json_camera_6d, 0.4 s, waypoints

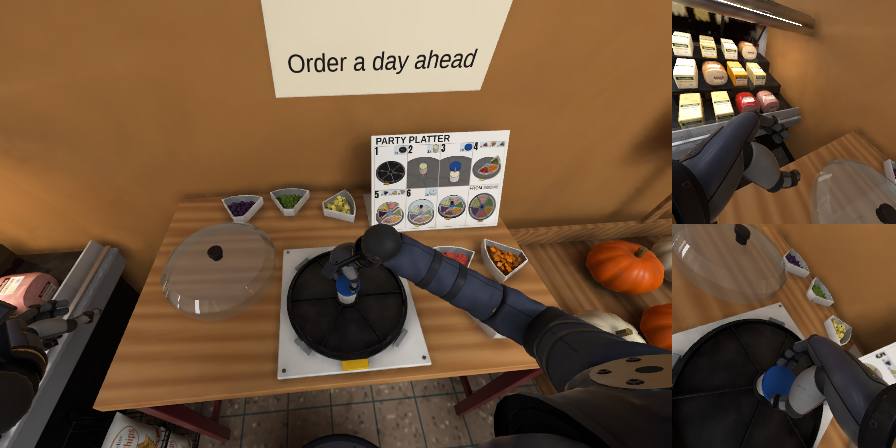R 21 139 695, 4 78 62, -53 -51 67, 43, tips 12 15 124, 24 71 125, 6 74 125, -10 43 56, -22 41 51. L -488 163 529, 11 -13 99, 99 10 -10, 52, tips 15 -13 124, 24 -80 125, 6 -80 125, -10 -40 66, -22 -39 60. Base. Head -17 47. Camera 1546, 0 -68 -73
{"right": {"position": [0.021, 0.139, 0.695], "rotation": [-0.847, 0.355, -0.395, -0.530, -0.515, 0.674], "gripper": 0.043, "thumb": [0.012, 0.015, 0.124], "index": [0.024, 0.071, 0.125], "middle": [0.006, 0.074, 0.125], "ring": [-0.010, 0.043, 0.056], "little": [-0.022, 0.041, 0.051]}, "left": {"position": [-0.488, 0.163, 0.529], "rotation": [0.084, -0.987, -0.135, 0.991, 0.098, -0.096], "gripper": 0.052, "thumb": [0.015, -0.013, 0.124], "index": [0.024, -0.080, 0.125], "middle": [0.006, -0.080, 0.125], "ring": [-0.010, -0.040, 0.066], "little": [-0.022, -0.039, 0.060]}, "base": [0.000, 0.000, 0.000], "head": [-0.299, 0.825]}

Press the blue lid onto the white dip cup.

{"right": {"position": [0.021, 0.141, 0.698], "rotation": [-0.847, 0.355, -0.395, -0.531, -0.516, 0.672], "gripper": 0.029, "thumb": [0.017, 0.055, 0.112], "index": [0.021, 0.057, 0.121], "middle": [0.005, 0.057, 0.119], "ring": [-0.011, 0.042, 0.056], "little": [-0.021, 0.041, 0.051]}, "left": {"position": [-0.488, 0.163, 0.529], "rotation": [0.085, -0.987, -0.136, 0.991, 0.098, -0.096], "gripper": 0.052, "thumb": [0.015, -0.013, 0.124], "index": [0.024, -0.081, 0.125], "middle": [0.007, -0.081, 0.125], "ring": [-0.010, -0.040, 0.066], "little": [-0.022, -0.039, 0.060]}, "base": [0.000, 0.000, 0.000], "head": [-0.299, 0.825]}
